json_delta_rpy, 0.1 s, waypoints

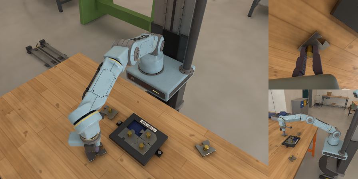R 710 230 27, -1 0 -100, -65 76 0, 15. Base. Camera 886 582 714, -52 -46 -72, -65 76 -1

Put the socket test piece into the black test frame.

{"arm": {"position": {"x": -0.1, "y": 0.0, "z": 4.0}, "rotation": {"roll": 0.1, "pitch": -0.1, "yaw": -0.8}, "grip": 0.00}, "base": {"forward": 0.0, "left": -0.4, "turn_left": 0.0}}
